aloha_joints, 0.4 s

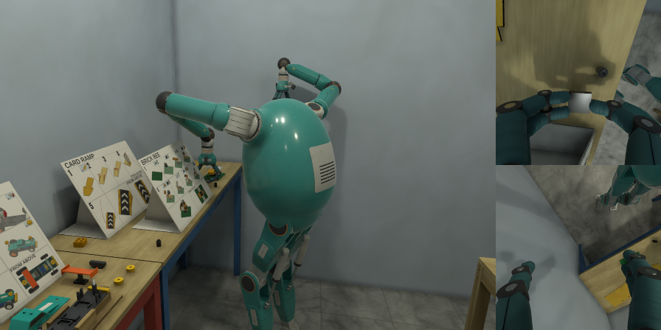R joints -53 108 98 107 -61 113 123, 294 -414 380, 0 1 -100, 0 100 1, 126, tips 0 -75 146, 12 74 147, -12 74 147. L joints 109 47 -110 117 -92 56 -53, 373 93 40, 0 1 -100, -80 -60 -1, 25, tips 0 23 130, 12 -19 131, -12 -19 131. Torso joints 466. Base. Camera -854 1237 568, 62 -74 -26, -76 -65 2
[1.903, 0.813, -1.917, 2.044, -1.612, 0.980, -0.917, 0.20, 0.000, 0.023, 0.130, 0.012, -0.019, 0.131, -0.012, -0.019, 0.131, -0.917, 1.889, 1.710, 1.874, -1.068, 1.974, 2.152, 1.00, 0.000, -0.075, 0.146, 0.012, 0.074, 0.147, -0.012, 0.074, 0.147, 0.466, 0.000, 0.000, 0.000]

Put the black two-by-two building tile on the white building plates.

[1.934, 0.642, -1.842, 1.766, -1.426, 1.045, -0.547, 0.08, 0.000, 0.017, 0.127, 0.012, -0.014, 0.129, -0.012, -0.014, 0.129, -0.917, 1.889, 1.710, 1.874, -1.068, 1.974, 2.152, 1.00, 0.000, -0.075, 0.146, 0.012, 0.074, 0.147, -0.012, 0.074, 0.147, 0.466, 0.000, 0.000, 0.000]
